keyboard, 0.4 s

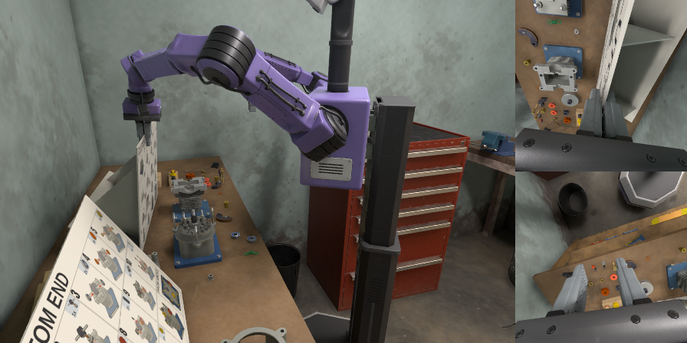R -26 216 1394, 0 100 0, 12 0 -99, 42. L -332 231 912, -13 97 22, -98 -9 -18, 7. Base. Camera 534, 0 34 94, 100 1 0

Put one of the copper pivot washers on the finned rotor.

L> a19 s3 j1 z13
